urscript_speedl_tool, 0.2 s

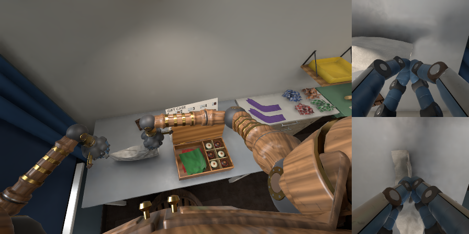R -133 850 353, 0 100 0, -57 0 -82, 0, tips 0 -8 183, 10 1 184, 0 11 180, -12 -2 177. L -438 836 287, 0 100 0, -57 0 -82, 0, tips 0 9 181, 11 0 180, 0 -11 181, -9 -1 183. Base. Camera 1076, 0 83 56, 100 0 0

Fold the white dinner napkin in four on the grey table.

speedl(in_tool([0.047, 0.046, 0.050, 0.00, 0.00, 0.00]), a=5) # right
rq_move(255) # right
set_thumb([0.000, 0.000, 0.000]) # right
set_index([0.000, 0.000, 0.000]) # right
set_middle([0.000, 0.000, 0.000]) # right
set_ring([0.000, 0.000, 0.000]) # right
speedl(in_tool([0.041, 0.043, 0.047, 0.00, 0.00, 0.00]), a=5) # left
rq_move(255) # left
set_thumb([0.000, 0.000, 0.000]) # left
set_index([0.000, 0.000, 0.000]) # left
set_middle([0.000, 0.000, 0.000]) # left
set_ring([0.000, 0.000, 0.000]) # left
set_base([0.000, 0.000, 0.00])
